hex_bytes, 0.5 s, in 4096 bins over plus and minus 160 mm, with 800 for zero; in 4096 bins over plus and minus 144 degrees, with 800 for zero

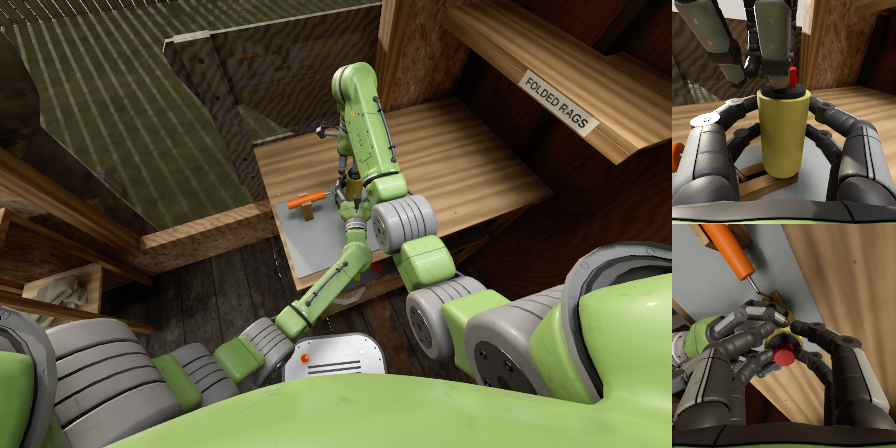R 40 567 509, 0 100 -1, 13 1 99, 16, tips 18 -17 144, 18 15 144, -18 18 146, -18 -18 146. L 60 619 504, 2 0 100, 100 0 -2, 47, tips 18 31 146, 18 -33 146, -18 -33 146, -18 31 146. Base. Camera 1512, 0 87 49, 100 0 0

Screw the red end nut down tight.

8058257FC7FE800867AC38007AC80880085B80D80087880F80078580F800800800800800800BEB800800800800800800800800800800800800800800800
